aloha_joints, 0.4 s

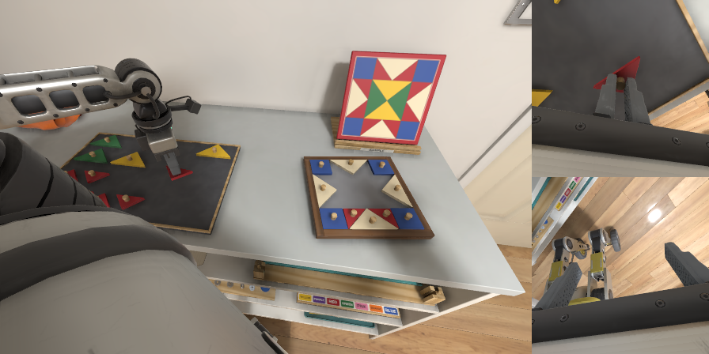R joints -7 107 32 133 -61 96 -130, 274 -296 1059, 0 0 -100, 0 -100 0, 110. L joints 97 109 -106 122 -97 84 -10, 255 461 878, -1 1 -100, -41 -91 -1, 12. Torso joints 381. Base. Head 39 47. Camera 101 50 1253, 53 43 -74, 63 -78 0
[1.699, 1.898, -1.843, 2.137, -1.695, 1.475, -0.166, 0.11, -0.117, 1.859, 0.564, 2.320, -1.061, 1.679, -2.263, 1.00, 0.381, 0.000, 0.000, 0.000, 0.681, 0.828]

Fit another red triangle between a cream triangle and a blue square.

[1.704, 1.538, -1.885, 2.183, -1.676, 1.419, 0.119, 0.00, -0.118, 1.858, 0.564, 2.321, -1.062, 1.679, -2.263, 1.00, 0.381, 0.000, 0.000, 0.000, 0.680, 0.828]
